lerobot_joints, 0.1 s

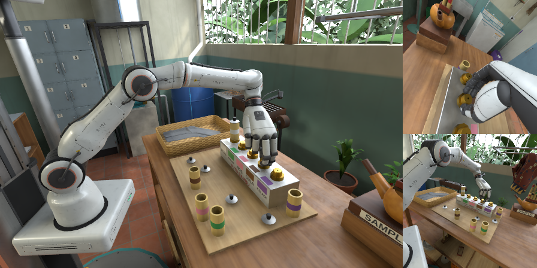R joints -23 44 59 -70 110 79, 720 133 133, 1 0 -100, 4 -100 0, 28, tips 22 41 177, 35 90 179, 8 91 178, -14 61 79, -31 59 73. Torso joints 434. Base. Camera 518 -566 568, -3 91 -42, 100 0 -7
{"j1.pos": -22.8, "j2.pos": 43.9, "j3.pos": 59.5, "j4.pos": -70.4, "j5.pos": 110.5, "j6.pos": 78.9, "grip.pos": 20, "thumb_x.pos": 22.4, "thumb_y.pos": 41.3, "thumb_z.pos": 176.9, "index_x.pos": 34.8, "index_y.pos": 90.0, "index_z.pos": 178.8, "middle_x.pos": 8.4, "middle_y.pos": 90.7, "middle_z.pos": 178.2, "ring_x.pos": -14.2, "ring_y.pos": 61.1, "ring_z.pos": 79.4, "little_x.pos": -31.1, "little_y.pos": 59.4, "little_z.pos": 72.5, "t1.pos": 434.3, "forward.pos": 0.0, "left.pos": 0.0, "turn_left.pos": 0.0}

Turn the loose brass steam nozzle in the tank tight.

{"j1.pos": -22.9, "j2.pos": 37.2, "j3.pos": 70.5, "j4.pos": -66.1, "j5.pos": 94.9, "j6.pos": 77.8, "grip.pos": 30, "thumb_x.pos": 21.9, "thumb_y.pos": 35.6, "thumb_z.pos": 176.9, "index_x.pos": 33.8, "index_y.pos": 98.1, "index_z.pos": 178.3, "middle_x.pos": 8.4, "middle_y.pos": 97.8, "middle_z.pos": 178.2, "ring_x.pos": -14.2, "ring_y.pos": 59.1, "ring_z.pos": 84.9, "little_x.pos": -30.6, "little_y.pos": 56.9, "little_z.pos": 76.5, "t1.pos": 434.3, "forward.pos": 0.0, "left.pos": 0.0, "turn_left.pos": 0.0}
